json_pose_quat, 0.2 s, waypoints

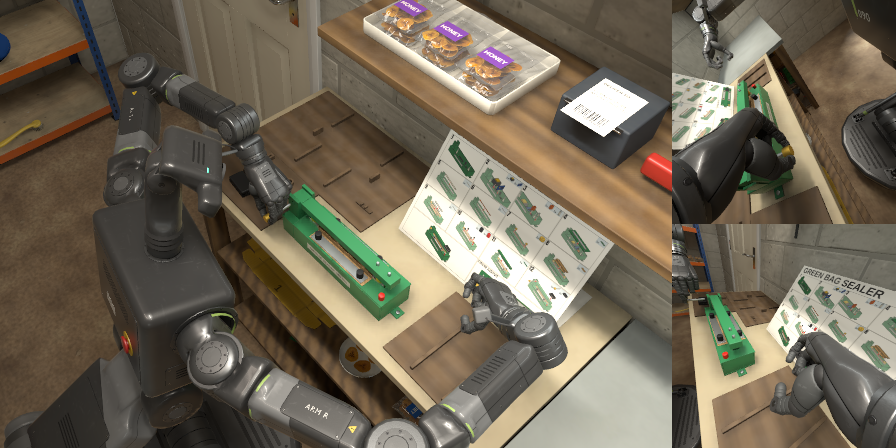R 526 -303 944, -28 44 -85, 64 75 18, 21, tips 16 22 106, 17 72 108, 6 43 74, -10 40 66, -22 39 59. L 319 128 904, -4 -1 -100, -20 98 0, 5, tips 15 -31 124, 16 -58 125, 7 -45 63, -10 -43 55, -22 -42 51. Base. Camera -15 -746 2000, 32 55 -77, 86 -51 0
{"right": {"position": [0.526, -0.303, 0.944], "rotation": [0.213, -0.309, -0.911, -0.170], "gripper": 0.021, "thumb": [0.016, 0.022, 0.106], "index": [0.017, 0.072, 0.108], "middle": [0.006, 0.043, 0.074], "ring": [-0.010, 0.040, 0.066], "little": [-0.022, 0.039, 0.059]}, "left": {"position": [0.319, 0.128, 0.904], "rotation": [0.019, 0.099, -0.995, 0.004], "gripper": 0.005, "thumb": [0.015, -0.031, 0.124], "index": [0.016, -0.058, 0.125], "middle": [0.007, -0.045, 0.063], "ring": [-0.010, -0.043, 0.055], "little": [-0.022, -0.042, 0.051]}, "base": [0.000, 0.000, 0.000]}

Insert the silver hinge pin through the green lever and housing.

{"right": {"gripper": 0.020, "index": [0.016, 0.072, 0.107], "middle": [0.006, 0.044, 0.073], "little": [-0.021, 0.039, 0.060]}, "left": {"position": [0.322, 0.129, 0.904], "rotation": [0.020, 0.097, -0.995, 0.005], "gripper": 0.000, "thumb": [0.017, -0.049, 0.119], "index": [0.019, -0.043, 0.119], "middle": [0.006, -0.044, 0.063], "ring": [-0.010, -0.043, 0.056], "little": [-0.021, -0.041, 0.051]}}
